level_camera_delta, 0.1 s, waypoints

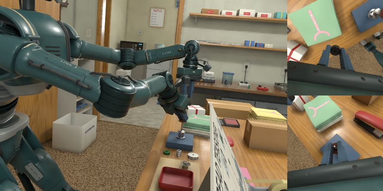R 175 268 993, 50 70 51, 71 0 -70, 13. L 211 211 1162, 0 100 0, -83 0 -55, 26. Base. Camera 380, 2 19 98, 100 -9 0

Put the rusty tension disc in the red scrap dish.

R500473500500502501487 L500501500500501500487 B500500500
